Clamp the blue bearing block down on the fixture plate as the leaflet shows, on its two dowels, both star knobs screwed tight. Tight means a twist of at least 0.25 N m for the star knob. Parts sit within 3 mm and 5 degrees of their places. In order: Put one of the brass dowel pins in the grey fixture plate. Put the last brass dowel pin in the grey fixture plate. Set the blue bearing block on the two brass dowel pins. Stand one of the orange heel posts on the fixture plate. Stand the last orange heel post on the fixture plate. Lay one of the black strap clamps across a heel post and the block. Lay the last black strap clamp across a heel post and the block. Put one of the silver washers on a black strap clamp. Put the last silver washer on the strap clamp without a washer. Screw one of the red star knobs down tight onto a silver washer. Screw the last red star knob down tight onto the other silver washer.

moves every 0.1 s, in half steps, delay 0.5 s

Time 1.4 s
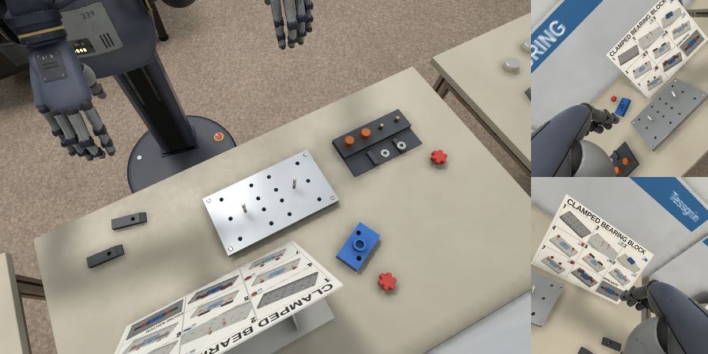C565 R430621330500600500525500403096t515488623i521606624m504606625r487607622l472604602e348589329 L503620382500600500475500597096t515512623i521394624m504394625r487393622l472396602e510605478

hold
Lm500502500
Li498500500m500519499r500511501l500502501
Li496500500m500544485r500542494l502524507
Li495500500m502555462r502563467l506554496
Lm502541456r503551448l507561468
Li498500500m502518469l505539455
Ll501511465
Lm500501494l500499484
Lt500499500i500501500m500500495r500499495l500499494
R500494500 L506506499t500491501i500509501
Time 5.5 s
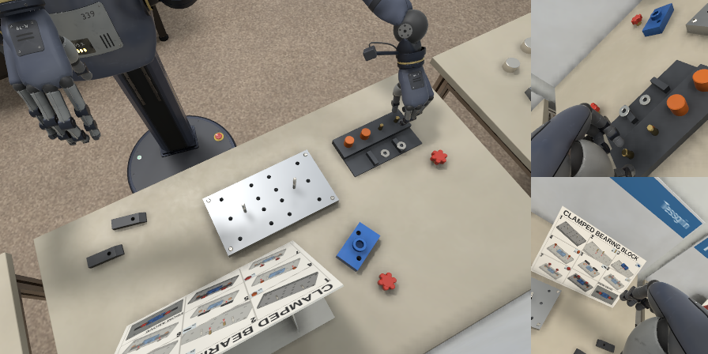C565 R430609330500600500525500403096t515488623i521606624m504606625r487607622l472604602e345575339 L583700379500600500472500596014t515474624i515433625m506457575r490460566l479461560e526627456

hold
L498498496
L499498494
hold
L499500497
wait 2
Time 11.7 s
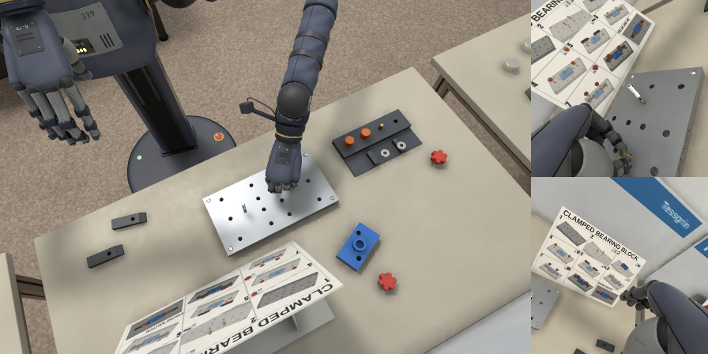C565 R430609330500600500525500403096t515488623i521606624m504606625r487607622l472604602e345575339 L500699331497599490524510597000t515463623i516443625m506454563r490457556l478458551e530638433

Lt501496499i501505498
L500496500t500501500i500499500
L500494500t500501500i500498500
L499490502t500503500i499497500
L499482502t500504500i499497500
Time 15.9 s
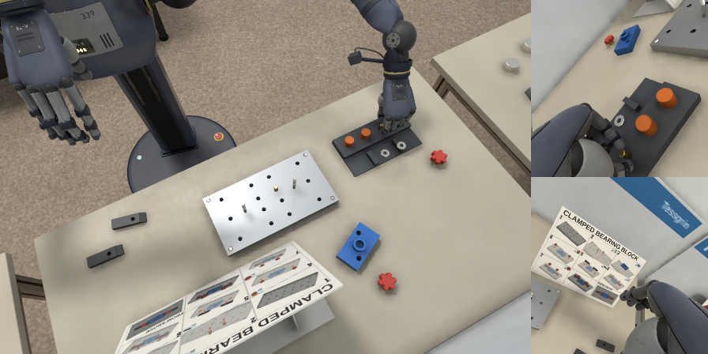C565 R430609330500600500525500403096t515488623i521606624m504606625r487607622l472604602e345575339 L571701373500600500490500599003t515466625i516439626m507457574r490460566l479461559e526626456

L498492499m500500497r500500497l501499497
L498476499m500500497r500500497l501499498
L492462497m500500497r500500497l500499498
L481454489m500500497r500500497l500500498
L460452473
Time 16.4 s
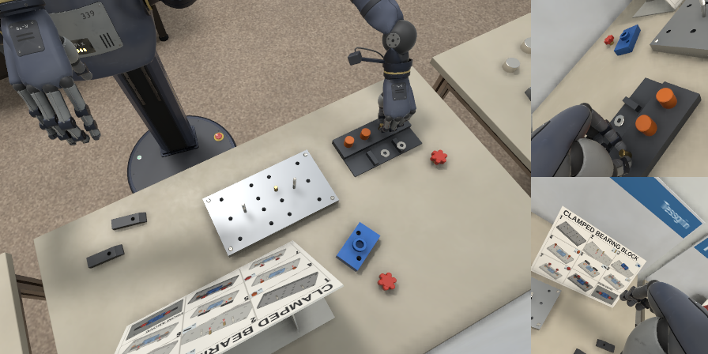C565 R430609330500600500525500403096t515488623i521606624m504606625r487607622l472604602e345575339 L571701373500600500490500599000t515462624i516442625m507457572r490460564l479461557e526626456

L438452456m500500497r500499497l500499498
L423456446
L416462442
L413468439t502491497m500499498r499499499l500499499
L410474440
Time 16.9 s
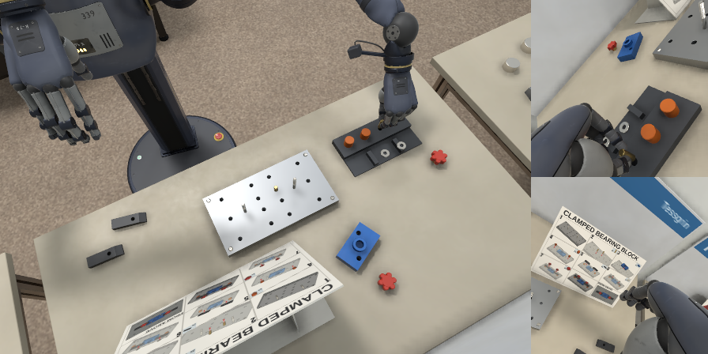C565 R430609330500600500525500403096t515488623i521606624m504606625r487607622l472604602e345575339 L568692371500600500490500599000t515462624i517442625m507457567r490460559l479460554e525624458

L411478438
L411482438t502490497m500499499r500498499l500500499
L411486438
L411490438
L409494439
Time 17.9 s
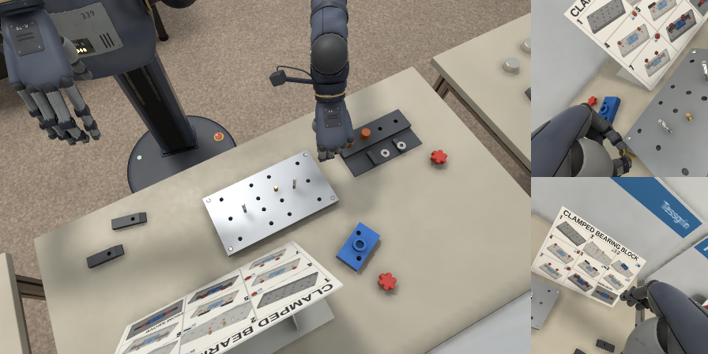C565 R430609330500600500525500403096t515488623i521606624m504606625r487607622l472604602e345575339 L522677338500600500490500599000t515462624i517443625m507455563r490457556l478458551e530632439

L450552467
L472554481
L487546494
L496532499
L497518501
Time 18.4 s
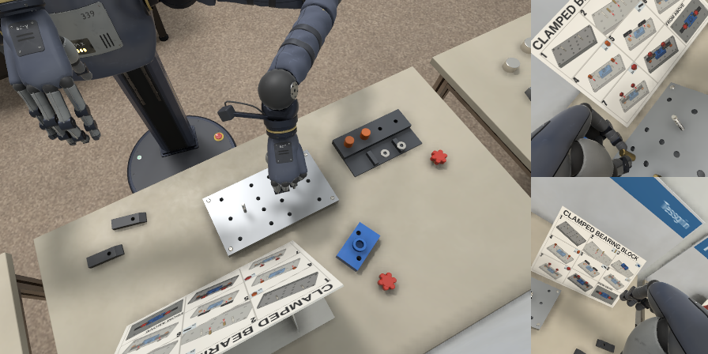C565 R430609330500600500525500403096t515488623i521606624m504606625r487607622l472604602e345575339 L496684320500600500490500599000t515462624i517442625m507455563r490457556l478458551e529641417

hold
L500500500
hold
hold
L502500501497500501500
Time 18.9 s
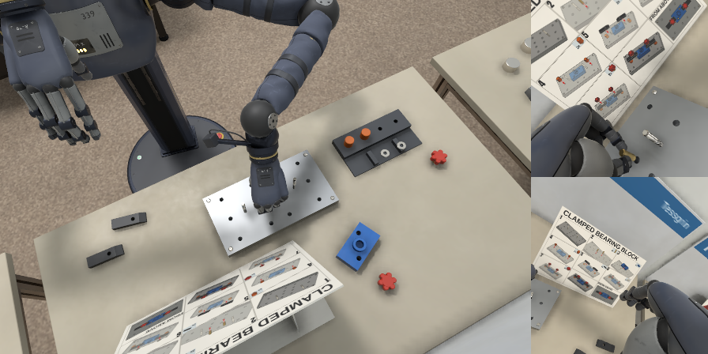C565 R430609330500600500525500403096t515488623i521606624m504606625r487607622l472604602e345575339 L492694317500600500490500599000t515462624i517443625m507455563r490457556l478458551e527646413

L501500503496500499500
L501502503494500498500
L501502503493500500500
L501504503493500500500t503490497
L501508503
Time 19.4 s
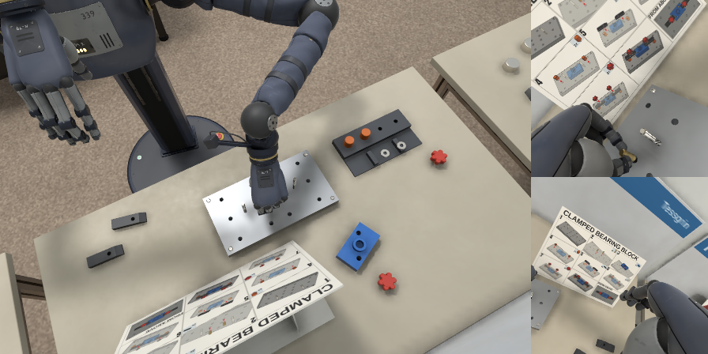C565 R430609330500600500525500403096t515488623i521606624m504606625r487607622l472604602e345575339 L492695317500600499490501599000t515462624i517443625m507455563r490457556l478458551e527646414

L499510502
L500510500
L500510500
L500510500
L500510500
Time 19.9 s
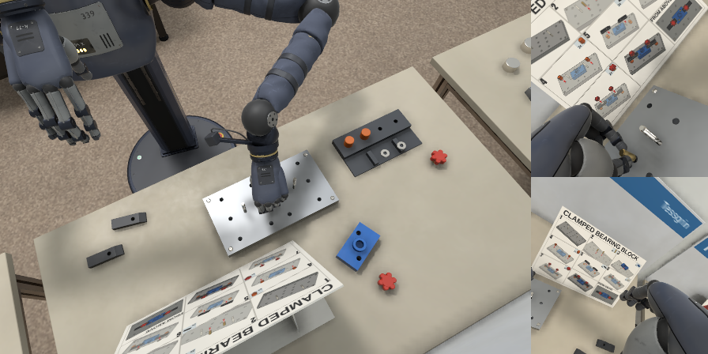C565 R430609330500600500525500403096t515488623i521606624m504606625r487607622l472604602e345575339 L493696318501600494490506599000t516462624i517443625m507455563r490457556l478458551e528646417

L500508500
L500506500
hold
hold
hold
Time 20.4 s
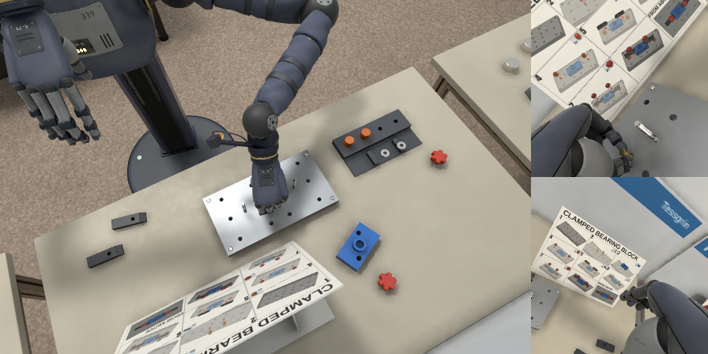C565 R430609330500600500525500403096t515488623i521606624m504606625r487607622l472604602e345575339 L493699318501600494490506599000t516462624i517443625m507455563r490457556l478458551e527647417

Lt501495498i500505498
L498496499t499500500i500501500
L498494499t500502500i500498500
L500492500t500502500i500497500
L502484501t501503500i500496500
L503474499500498500500t500506500i499494500m500500502r500501502l500501501
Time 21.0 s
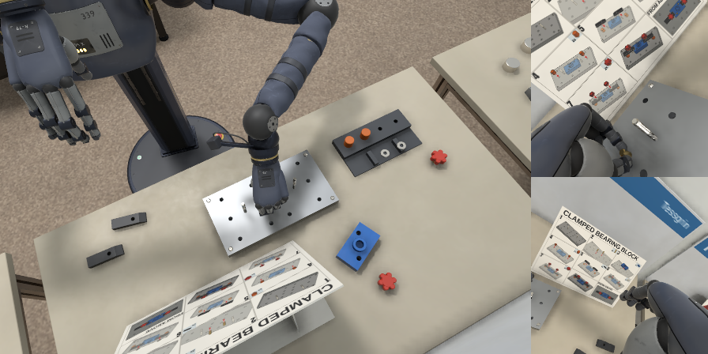C565 R430609330500600500525500403096t515488623i521606624m504606625r487607622l472604602e345575339 L493700318501600494490506599000t516463624i517442625m507455563r490457556l478458551e527647417

L518472491502490501500t499506500i499496500m500502506r500503504l501502505
L540474483503482499500m500501504r500501505l500501504
L562478472503474499500m499501507r500501503l501502504
L583482462502466501500t500501500r500500502l501501504e497492476
L593486459502462501500m500500505r500500502l501501504e496490471
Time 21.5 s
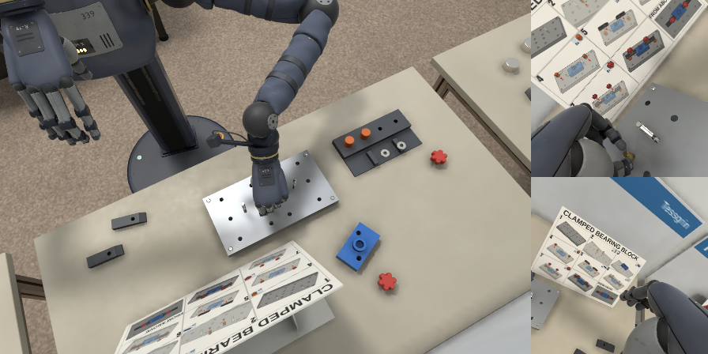C565 R430609330500600500525500403096t515488623i521606624m504606625r487607622l472604602e345575339 L494695317501600494488506599008t516468624i516436625m507455564r490458557l478459551e528646417

L593490459503460499500r500500502l500499503e491498463
L593496459503460499500m500500502r500500502l500500502
L593500459502460501500r500500502
L593504459502460501500r500500502
L590506459503462499500m500500501
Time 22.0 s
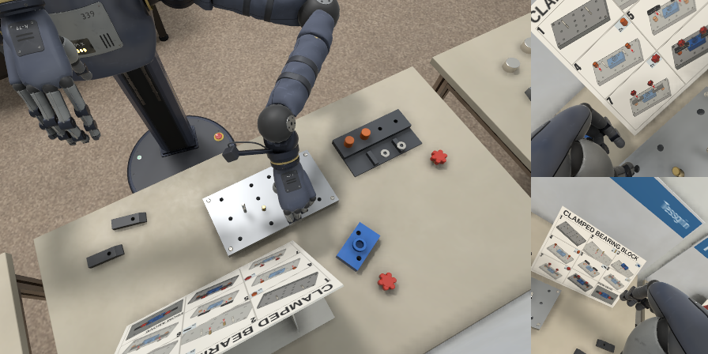C565 R430609330500600500525500403096t515488623i521606624m504606625r487607622l472604602e345575339 L512690309501600497463504593011t515471624i516435625m506457572r490459562l479461558e527644411

L577512465501468498500r500501501
L559516472500474500500r500501501
L537518484498484499500
L518516491499492497500
L507510497
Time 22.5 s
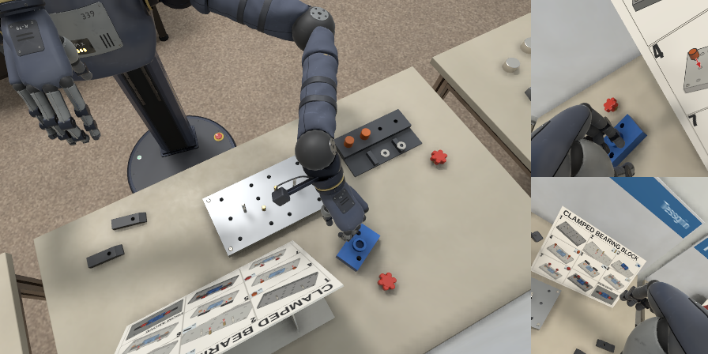C565 R430609330500600500525500403096t515488623i521606624m504606625r487607622l472604602e345575339 L538691298500600500431500572011t515471624i516435625m506457574r490459565l479461560e522646397

hold
hold
Lt500502501i500498501m500500501
Lt500510502i500488502m499499511
Lt500524502i501475502m498488532
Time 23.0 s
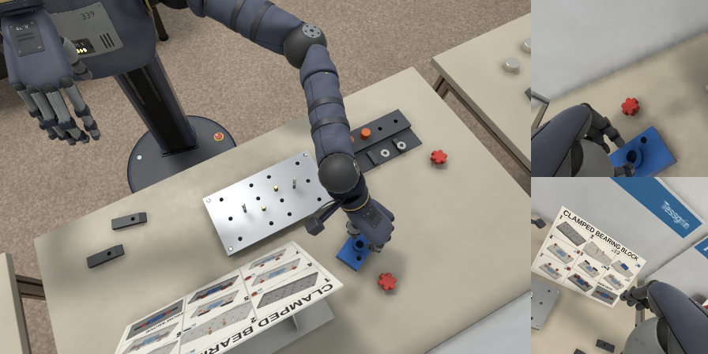C565 R430609330500600500525500403096t515488623i521606624m504606625r487607622l472604602e345575339 L547695294500600500422500562011t515471624i516435625m506457574r490460566l479461560e518647390

Lt500533499i504467499m498458547
Lt500530497i507473497m500446538
Li507484497m502451517
Lt500508498m502473502
Lt500503499
hold
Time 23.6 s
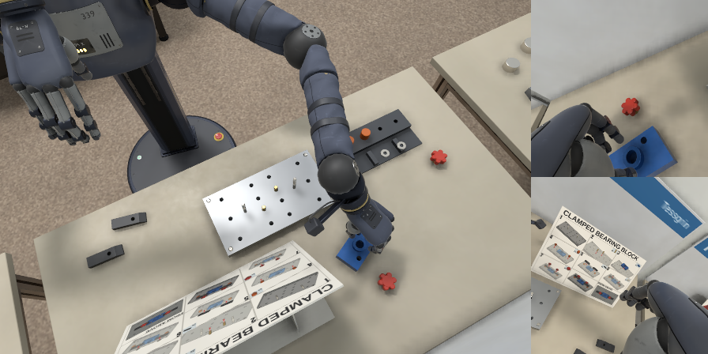C565 R430609330500600500525500403096t515488623i521606624m504606625r487607622l472604602e345575339 L547695294500600500422500562039t515488627i516416628m505452598r490460566l479461560e518647390

L498508499t500492501i500508501m500509500
L498522496499498502500t500486502i500512501m500512500
L498532496t500492501m500512500
L499534497t500495500m500505500
L498530499t500497500i500498499m500503500
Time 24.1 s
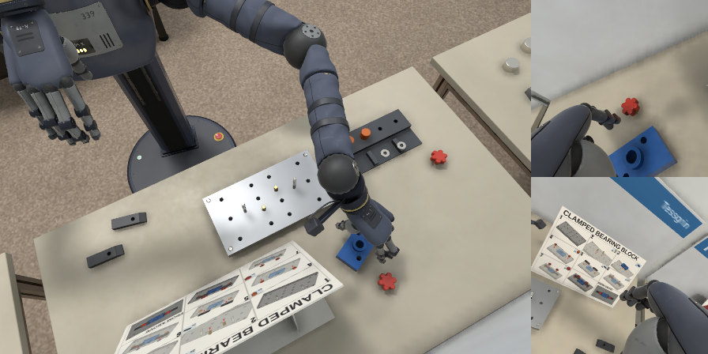C565 R430609330500600500525500403096t515488623i521606624m504606625r487607622l472604602e345575339 L547695294500600500422500562096t515512623i523396625m506395625r490460566l479461560e518647390

L498524499t500501500i500497499m500501500
L500514500t500496501i500501500m500503500r500500499l500499499
Lt500498500i500502500m500501500r500500501l500499500
Li500501500m500501500r500499500
Lt500495500i500502500m500503500r500499499l501500499
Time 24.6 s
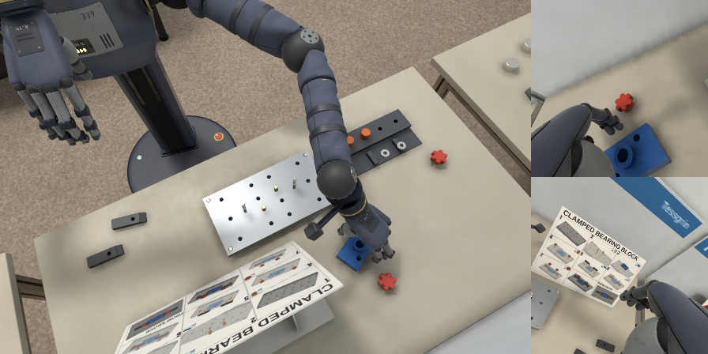C565 R430609330500600500525500403096t515488623i521606624m504606625r487607622l472604602e345575339 L547702293499600500421500562078t515500625i523408626m506407625r490460566l479461560e517650389

Lt500501500i500501500m500499500r500500501l501501500
Lt500497500i500502500m500503500r500501500
Lt500496500i500506500m500507500r500500501l500500501
Lt500491500i500511500m500512500
Lt500491500i500511500m500511500
Lt500492500i500510500m500505500
Lt500503500i500505500m500499500
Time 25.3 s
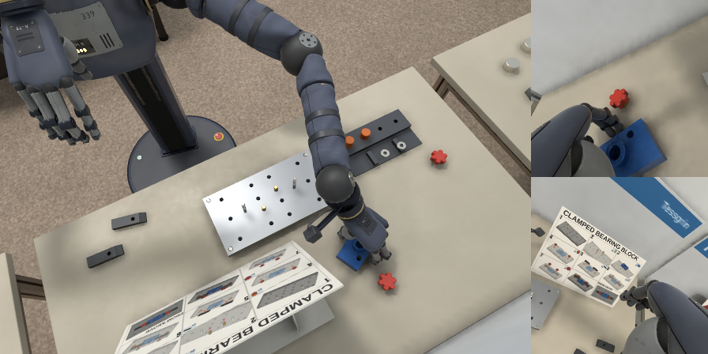C565 R430609330500600500525500403096t515488623i521606624m504606625r487607622l472604602e345575339 L547704293500600500421500562071t515496625i523409626m506410625r490460566l479461559e517651389

Lt500495499i500502499m500504498r500500499l500500499
Lt501486498i500505499m500508498r500500497l500500497
Lt501478497i499508499m500511498l501500497
Li499509499m500510498r500500497
L499492502t501478496i499512498m500513497r500500497l501499497
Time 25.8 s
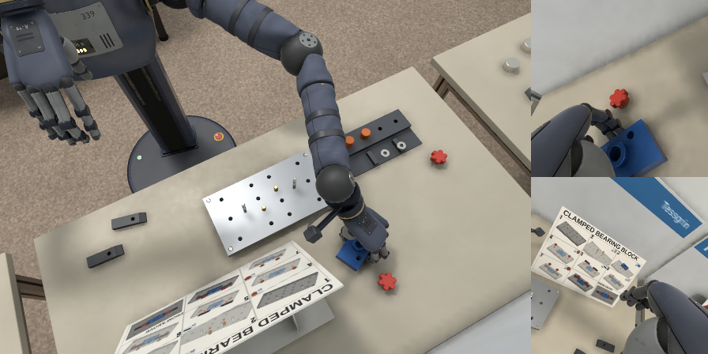C565 R430609330500600500525500403096t515488623i521606624m504606625r487607622l472604602e345575339 L547704293500600500421500562053t515488625i523421626m506420626r490460566l479461560e517651389

L495480504
L481460511500504500500r500500497l500500498e515480520
L457444524500512500500t501477496r500500497l500500498e525474534
L439436536500516500500
L427438545500518500500r500499497l500499498
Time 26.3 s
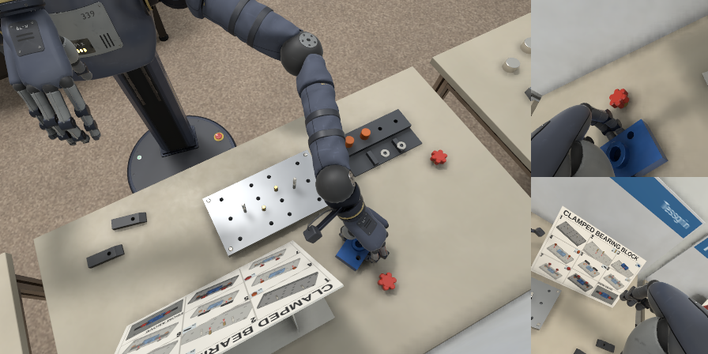C565 R430609330500600500525500403096t515488623i521606624m504606625r487607622l472604602e345575339 L547704294500600500421500562051t515487625i523421625m506421625r490460563l479461557e517651389

L420442548500520500500
L416448550502522501500
L415454551502522501500i499511499r499499499l500499499
L412460552502522501500
L411472554502522501500
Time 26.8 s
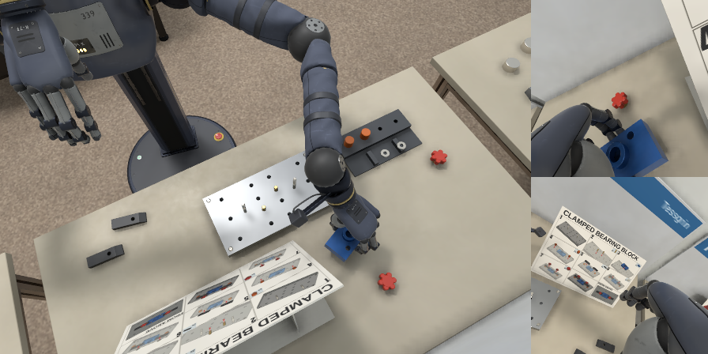C565 R430609330500600500525500403096t515488623i521606624m504606625r487607622l472604602e345575339 L536692300500600500427500569051t515488624i524422625m506422625r490460559l479460553e523646399

L412486552502522501500t502477496r500499499
L421506546502520501500e508496524
L441528535502516501500e505500518
L461542522502510501500
L478548512501506503500
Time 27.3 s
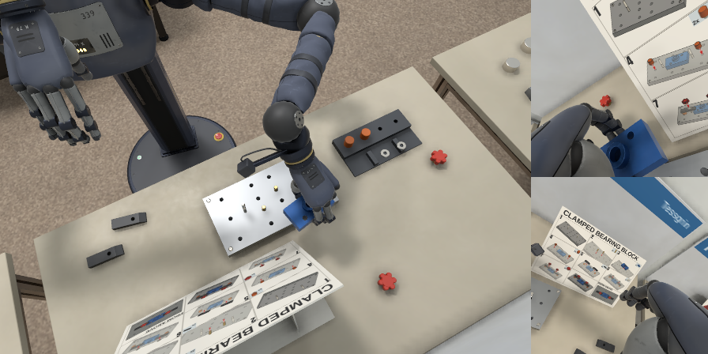C565 R430609330500600500525500403096t515488623i521606624m504606625r487607622l472604602e345575339 L513680313501600499443501582051t515488624i524422625m506422625r490458557l478458551e527642410

L489542505
L498530503
L499516502
hold
hold
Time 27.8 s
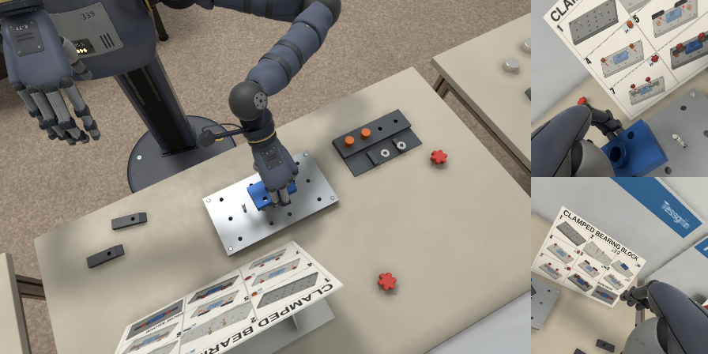C565 R430609330500600500525500403096t515488623i521606624m504606625r487607622l472604602e345575339 L497687323501600500455500589051t516488624i524422626m506422625r490458556l478458551e528644415

hold
hold
hold
hold
L497496501
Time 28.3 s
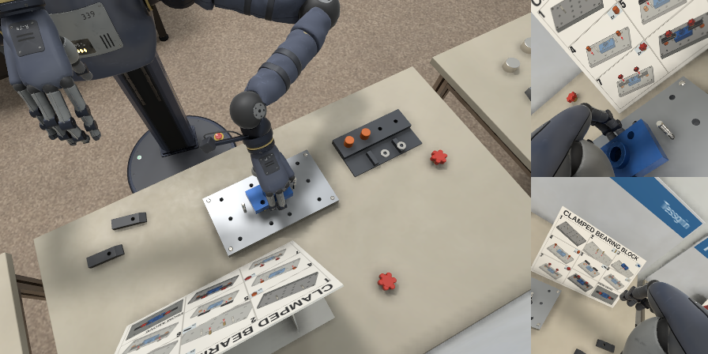C565 R430609330500600500525500403096t515488623i521606624m504606625r487607622l472604602e345575339 L496693324500600500456500590051t516488624i524422626m506422625r490458556l478458551e528645415

hold
L500496500
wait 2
L500500500499502497500
L501502498501502496500
L501506498
L500508500
L499508502
L500506500
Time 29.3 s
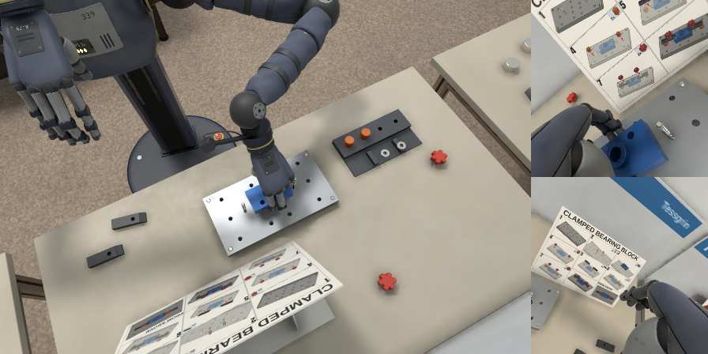C565 R430609330500600500525500403096t515488623i521606624m504606625r487607622l472604602e345575339 L496693323500600500456500590051t516488624i524422626m506422625r490458556l478458551e528645415

L500508500
L499508502
L499508502
L500508500
L500508500
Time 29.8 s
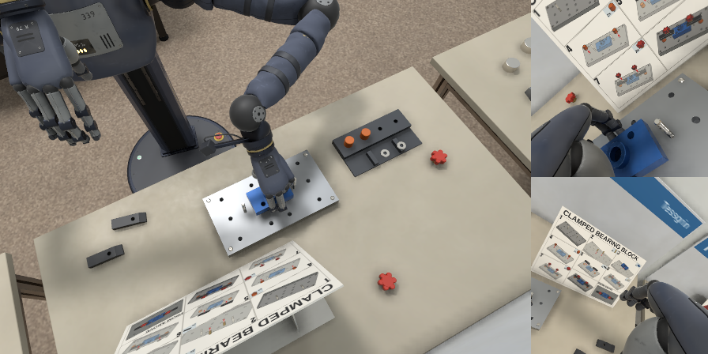C565 R430609330500600500525500403096t515488623i521606624m504606625r487607622l472604602e345575339 L496695323501600500457500590051t516488624i524422626m506422625r490458556l478458551e527646415

L500506500
L497504501t500477496
hold
L499500502
hold
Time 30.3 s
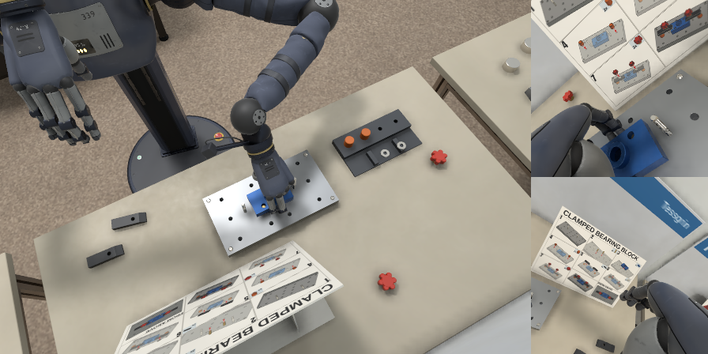C565 R430609330500600500525500403096t515488623i521606624m504606625r487607622l472604602e345575339 L496698323501600500457500590051t516488624i524422626m506422625r490458556l478458551e527647415

hold
Lt500483498i500508499m500509498
L500500500t500494500i500503500m500503500
L500496500t500501500i500499500m500499500
L500492500t500502500i500498500m500498500
L500480500t500503500i500497500m500497500
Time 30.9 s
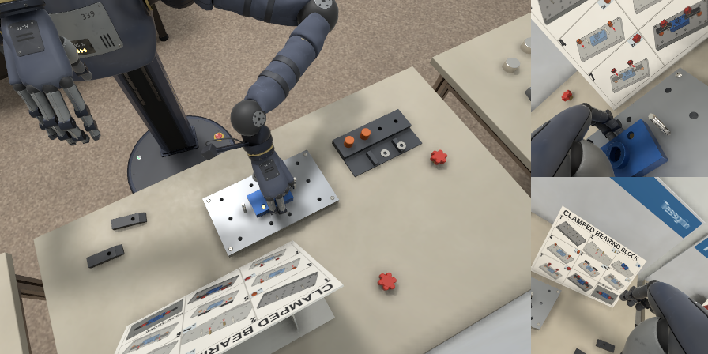C565 R430609330500600500525500403096t515488623i521606624m504606625r487607622l472604602e345575339 L496699323501600500457500590051t515488624i524422626m506422625r490458556l478458551e527647415

L502466501t500504500i500496500m500496500
L507446507t500507500i500492500m500492500r500500503l500501501
L515430513t500504500r500501504l501502505
L533430522t500501500r500502507l500501504
L552440535r500501504l500501503
L567456547r500500503l500500502
L579472555r500500502
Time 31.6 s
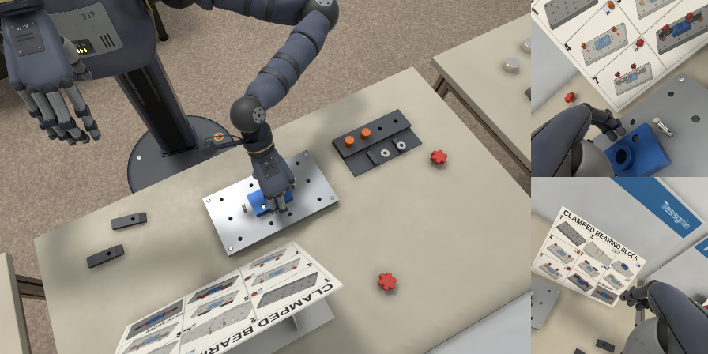C565 R430609330500600500525500403096t515488623i521606624m504606625r487607622l472604602e345575339 L497693323502600500457500590060t515492625i524417626m507417626r490458556l478458551e528645416

L585490560r500500502l500500502
L588504559r500500502
L588514559r500500502l500500502
L586522558501498503500
L586526558r500501501l501500501
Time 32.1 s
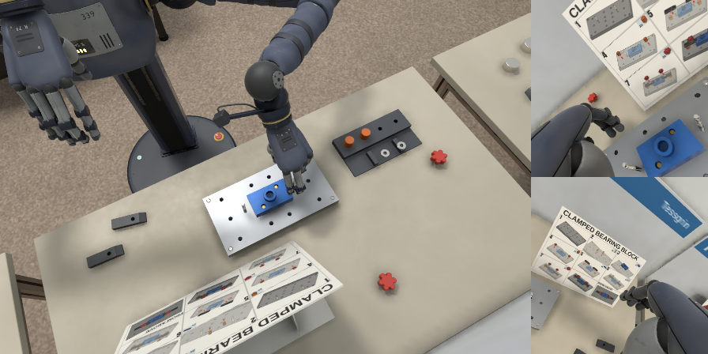C565 R430609330500600500525500403096t515488623i521606624m504606625r487607622l472604602e345575339 L512677334502600500457500590068t515495625i524412626m507412625r490459563l478460557e530636432

L584530558
L582534557l501501501e485482543
L580536556
L570532547
L556530538
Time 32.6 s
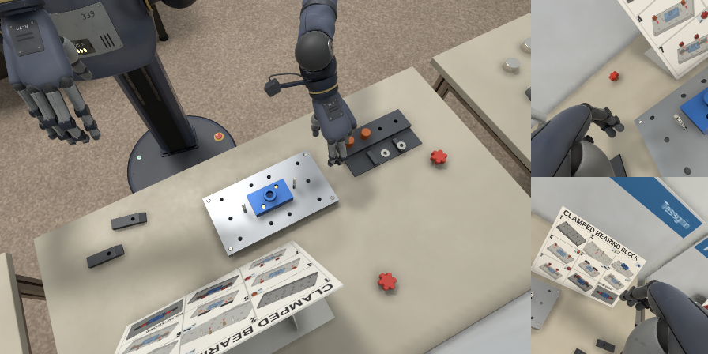C565 R430609330500600500525500403096t515488623i521606624m504606625r487607622l472604602e345575339 L534681349500600500456500590068t515495625i524412626m507412625r490459566l478460559e527626453

L538520526
L522512517
hold
L503502502
L500500500
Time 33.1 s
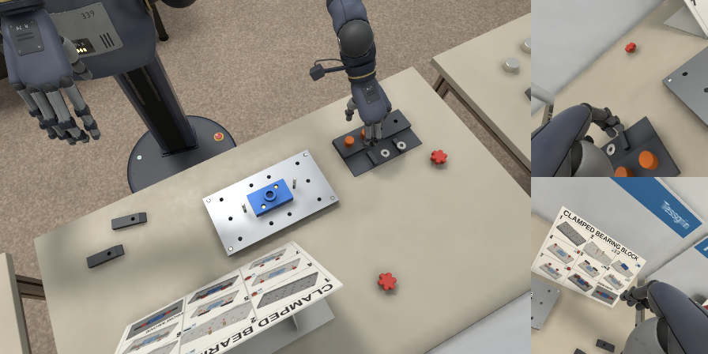C565 R430609330500600500525500403096t515488623i521606624m504606625r487607622l472604602e345575339 L555690364500600500456500590068t515495625i524412626m507412625r490460566l479461560e524622461

hold
hold
hold
L497512498t500492500i500507500m500508500
L497524498497500501500t500488500i500511500m500512500
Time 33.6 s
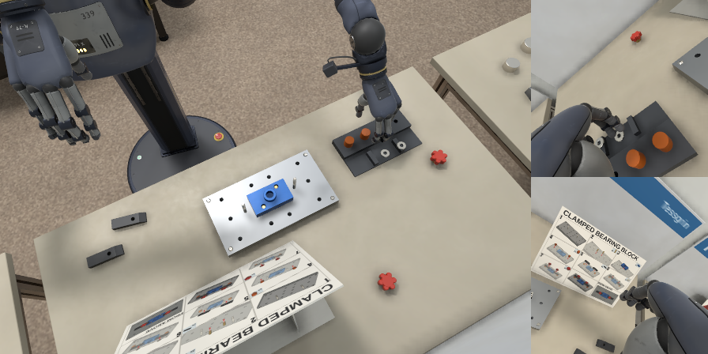C565 R430609330500600500525500403096t515488623i521606624m504606625r487607622l472604602e345575339 L560692367500600500456500590068t515495625i524412626m507412625r490460566l479461560e524621461

L498530499t500489500i500511500m500512500
L500530500t500499500i500501500m500501500
L500524500t500492499i499504499m500504499r500499498l500500498
L500514500t500497500i500503500m500502500r500499500l500500499
L499506502i500504500
Lt500494499i500504499m500504499r500501500
Lt499500500i500501500m500501500r500501500l500500501
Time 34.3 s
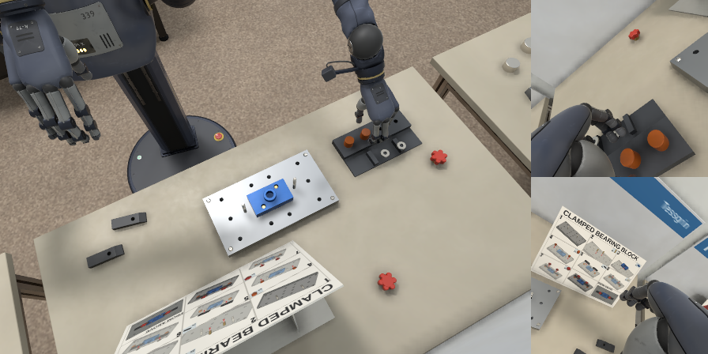C565 R430609330500600500525500403096t515488623i521606624m504606625r487607622l472604602e345575339 L559698367500600499456500590046t515484625i524423626m507423626r490460566l479461560e524622460

Lt500501500
Lt500498501i500503501m500503501
Lt500489500i500512500m500512500
Lt500491500i500509500m500509500
Lt500494499i500503499m500503499l500500499
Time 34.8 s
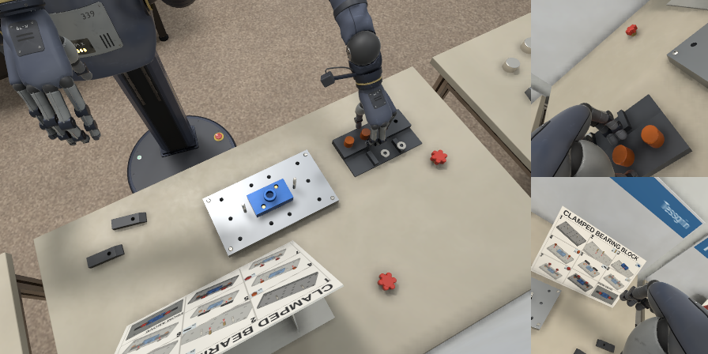C565 R430609330500600500525500403096t515488623i521606624m504606625r487607622l472604602e345575339 L559700367500600499456501590036t515478624i523427625m506427625r490460566l479461559e524622459

Lt501492498i500504499m500503498r500499498l500500498
Lt501488496i499505498m499506497r500500497l501500497
L498498499r500500497
L498486499i499504499r500500497l501499497
L498470499t500491498m500506498r500500497
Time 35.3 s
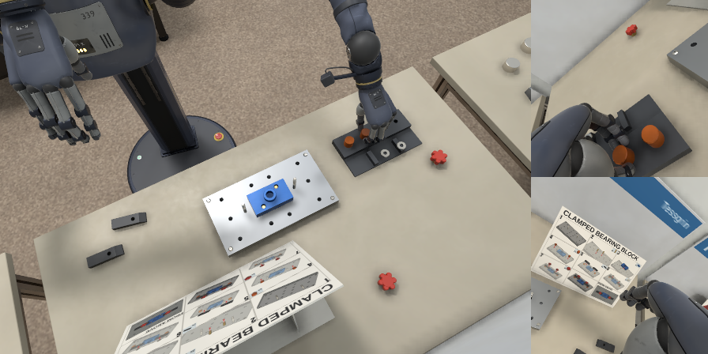C565 R430609330500600500525500403096t515488623i521606624m504606625r487607622l472604602e345575339 L559700367500600499456501590021t515471624i524436625m507435625r490460566l479461560e524622459

L492458494t500493499m500505499r500500497l500500498
L480454484t500492498r500500497l500500498
L456458465t500490497m500506498l500500498
L435464449r500499497l500499498
L425476440t500489497i500505499m500507498l500499498
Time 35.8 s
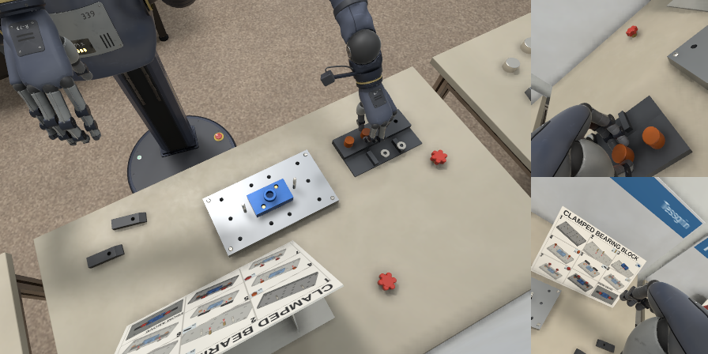C565 R430609330500600500525500403096t515488623i521606624m504606625r487607622l472604602e345575339 L559697367500600499456501590017t516468623i523437625m506435625r490460561l479460555e524622460

L420488437
L416496434502500501500r499499499l500499499
L418502435
L423510439
L429518445m500507497r500498499
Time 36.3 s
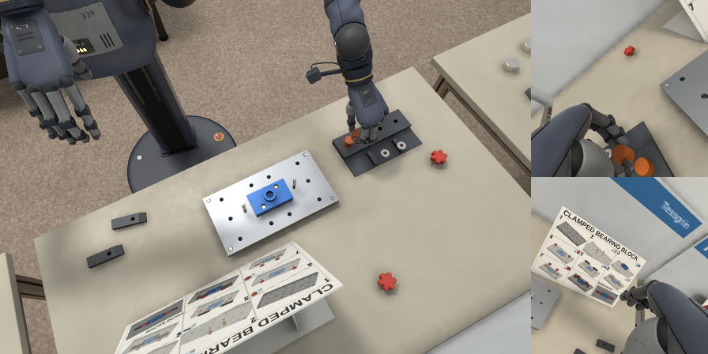C565 R430609330500600500525500403096t515488623i521606624m504606625r487607622l472604602e345575339 L546687356500600499456501590017t515468624i523437625m506436625r491459557l479460552e525623457

L447522460
L466526475
L483524489
L495520497
hold
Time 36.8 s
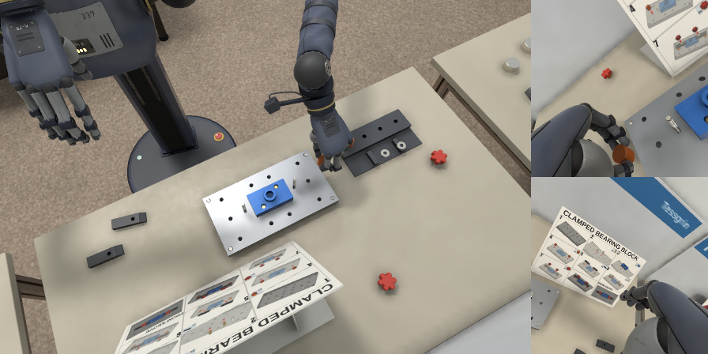C565 R430609330500600500525500403096t515488623i521606624m504606625r487607622l472604602e345575339 L525689339500600500456500590017t515469624i524438625m506436625r490458556l478459551e530633440

L499502502
hold
hold
L500500500
L500502500499500497500
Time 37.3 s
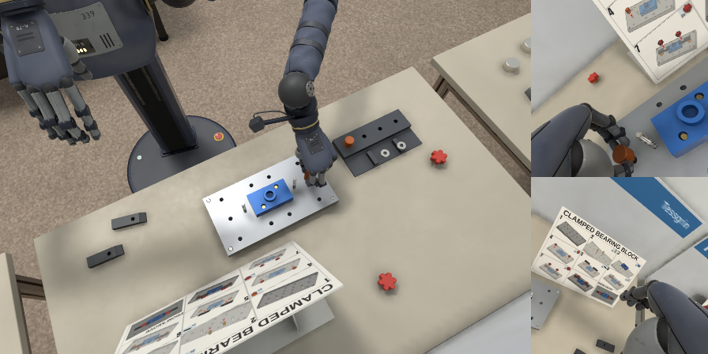C565 R430609330500600500525500403096t515488623i521606624m504606625r487607622l472604602e345575339 L520695335500600500456500590017t515469624i524438625m506436625r490457556l478459551e530637435

L499504502
L499506502498500499500
L499508502
L500508500
L500508500
L500510500
